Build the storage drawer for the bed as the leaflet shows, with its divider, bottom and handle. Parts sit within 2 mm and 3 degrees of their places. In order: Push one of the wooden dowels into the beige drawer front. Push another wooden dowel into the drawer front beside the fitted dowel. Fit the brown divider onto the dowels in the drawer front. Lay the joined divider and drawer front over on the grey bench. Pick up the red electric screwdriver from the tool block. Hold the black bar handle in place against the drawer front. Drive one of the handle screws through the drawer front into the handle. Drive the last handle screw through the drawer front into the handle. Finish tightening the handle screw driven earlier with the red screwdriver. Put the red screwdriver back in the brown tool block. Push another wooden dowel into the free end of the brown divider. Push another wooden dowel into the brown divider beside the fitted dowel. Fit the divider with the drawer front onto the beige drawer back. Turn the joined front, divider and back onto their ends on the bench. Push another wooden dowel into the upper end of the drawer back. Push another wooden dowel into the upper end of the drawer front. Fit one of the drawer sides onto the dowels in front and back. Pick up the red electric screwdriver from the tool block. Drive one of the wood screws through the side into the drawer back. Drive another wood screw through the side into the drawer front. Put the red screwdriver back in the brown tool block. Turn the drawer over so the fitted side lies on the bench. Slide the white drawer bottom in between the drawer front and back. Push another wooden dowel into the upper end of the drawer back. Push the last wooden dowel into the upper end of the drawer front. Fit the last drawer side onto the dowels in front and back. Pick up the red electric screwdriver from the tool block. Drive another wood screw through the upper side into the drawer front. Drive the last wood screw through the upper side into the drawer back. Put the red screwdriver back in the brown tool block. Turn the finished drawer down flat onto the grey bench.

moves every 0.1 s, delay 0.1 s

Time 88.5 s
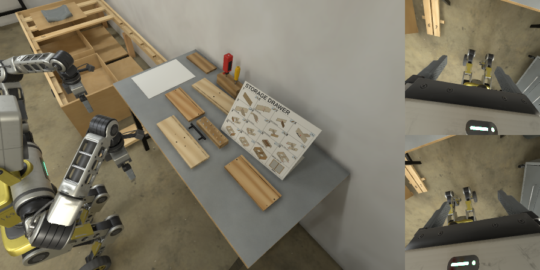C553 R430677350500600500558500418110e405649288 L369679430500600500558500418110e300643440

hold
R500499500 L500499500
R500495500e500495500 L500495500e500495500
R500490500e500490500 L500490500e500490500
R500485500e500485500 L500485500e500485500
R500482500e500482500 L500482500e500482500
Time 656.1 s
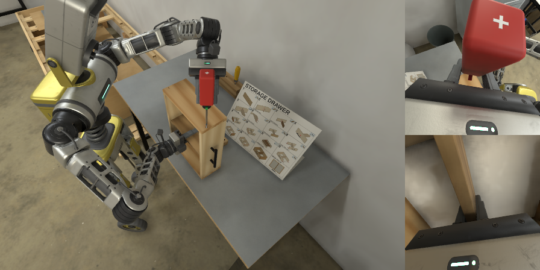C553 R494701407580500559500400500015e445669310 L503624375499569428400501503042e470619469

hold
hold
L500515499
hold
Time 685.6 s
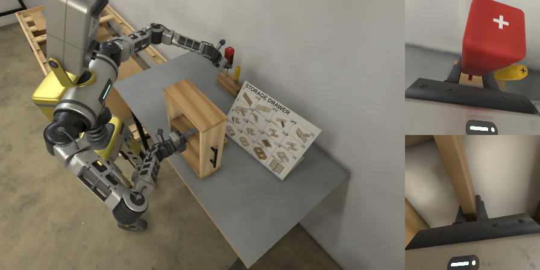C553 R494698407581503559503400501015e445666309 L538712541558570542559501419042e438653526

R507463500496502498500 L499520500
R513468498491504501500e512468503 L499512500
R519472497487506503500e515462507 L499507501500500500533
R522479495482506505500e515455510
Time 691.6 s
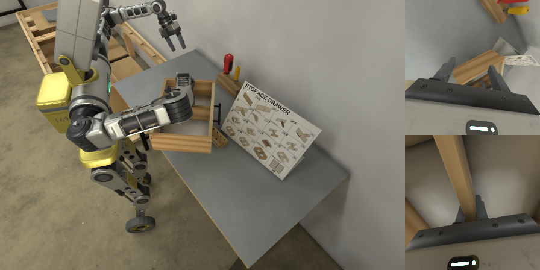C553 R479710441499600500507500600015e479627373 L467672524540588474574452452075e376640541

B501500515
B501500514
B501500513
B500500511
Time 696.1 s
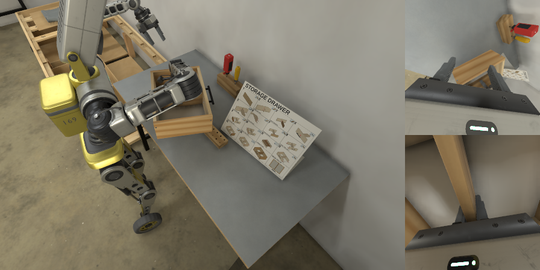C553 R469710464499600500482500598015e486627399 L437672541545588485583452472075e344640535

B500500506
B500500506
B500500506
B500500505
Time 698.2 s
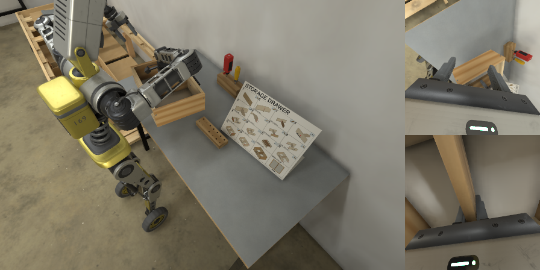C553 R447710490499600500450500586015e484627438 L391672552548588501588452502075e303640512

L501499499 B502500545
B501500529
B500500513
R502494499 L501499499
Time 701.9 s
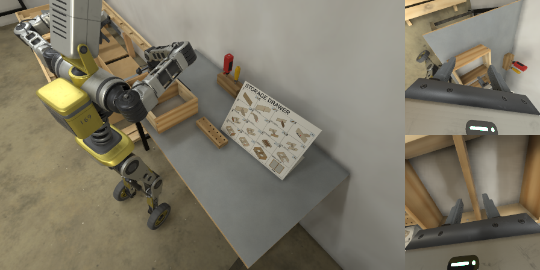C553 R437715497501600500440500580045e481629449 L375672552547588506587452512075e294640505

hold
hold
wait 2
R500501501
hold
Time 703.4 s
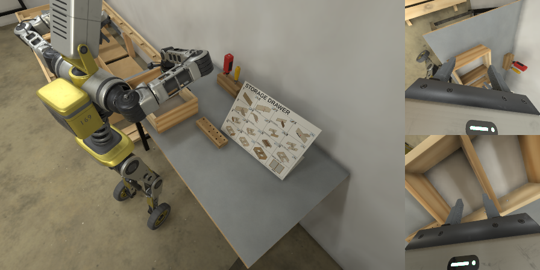C553 R453707486475597507477487596045e504629421 L375672552547588506587452512075e294641505

R543476473503530520500
R544475473504530519500
R546475473505530518500e507509422
R547475473506530518500
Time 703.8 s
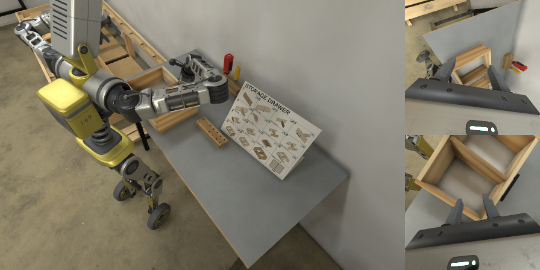C553 R472696474455585528525482595045e512633387 L375672552547588506587452512075e294641505

R548474473506530518500
R550474473507531517500
R551474473507531516500
R552474472508531515500
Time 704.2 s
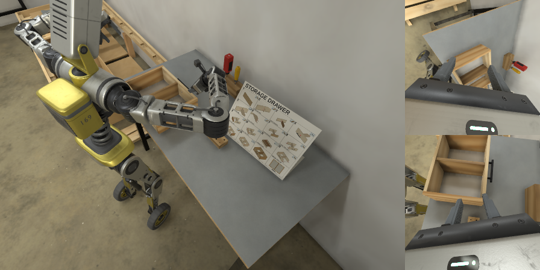C553 R493685463455568557568485572045e506639358 L375672552547588506587452512075e294641505

R553473472509531514500
R552474473509529513500
R548477475509527511500
R537483480507521508500e482509480
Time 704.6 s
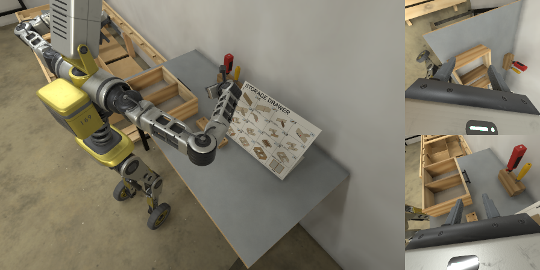C553 R515673451473552581594495534045e496643341 L375672552547588506587452512075e294641505

R524489487505514505500e489509489
R512494494e496504496
hold
hold
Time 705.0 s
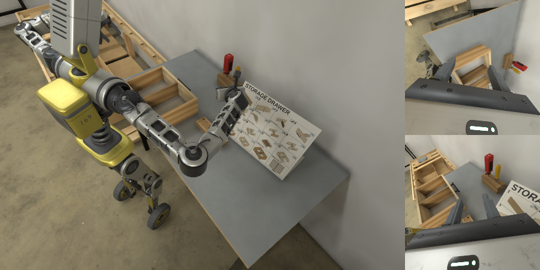C553 R524669446485545588599500517045e493646337 L375672552547588506587452512075e294640505

R500499501500500500500
hold
R500500500
hold
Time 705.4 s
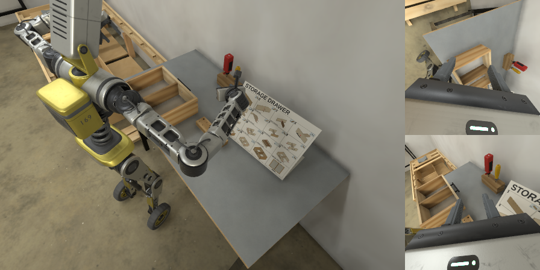C553 R524669446485545588599500517045e493645337 L375672552547588506587452512075e294640505

hold
hold
hold
hold
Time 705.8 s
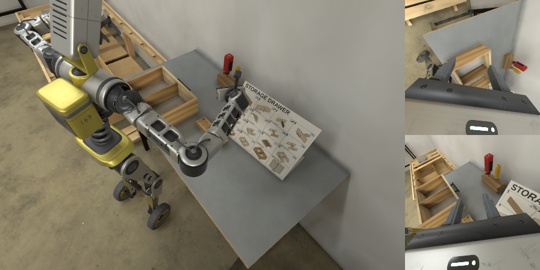C553 R524669446485545588599500517045e493646337 L375672552547588506587452512075e294640505

hold
hold
hold
hold
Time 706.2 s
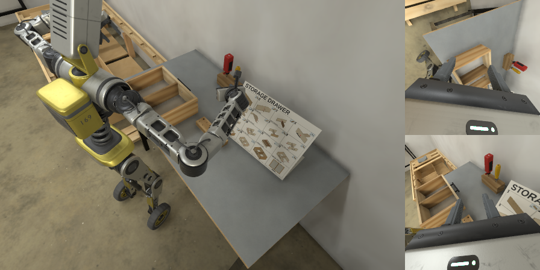C553 R524669446485545588599500517045e493646337 L375672552547588506587452512075e294640505

done
